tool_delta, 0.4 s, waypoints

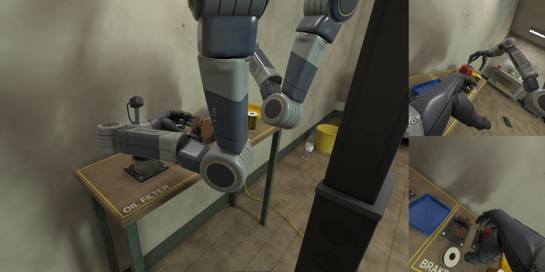R 55 281 934, 0 100 0, -73 0 68, 74, tips 15 2 125, 21 91 126, 4 91 125, -12 92 122, -27 90 109. L -38 287 648, 94 31 14, 8 18 -98, 86, tips 15 4 125, 21 -97 125, 4 -97 125, -12 -98 122, -27 -97 106. Base. Camera 496, 0 44 90, 100 0 0

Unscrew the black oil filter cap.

R500500500500500500501t500500499i500500500m500500500r500500500l499503498 L494441512483473542501t500500500i500500501m500500500r500500500l500498500 B500500500
